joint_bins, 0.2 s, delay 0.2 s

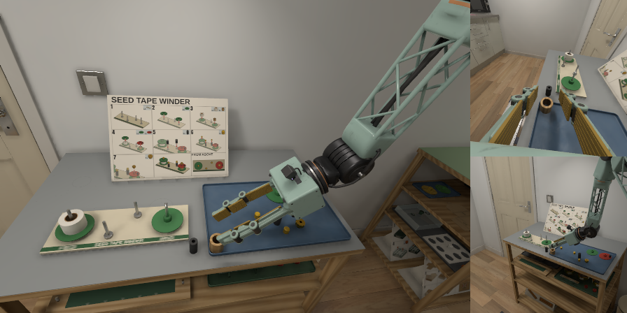R joints 37 45 122 133 47 10, 821 -375 99, 83 4 -55, 6 -100 1, 60. Torso joints 143. Base. Camera 908 -19 560, -20 -80 -56, -98 17 10

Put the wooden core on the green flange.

127 130 127 129 128 128 87 128 128 128 128
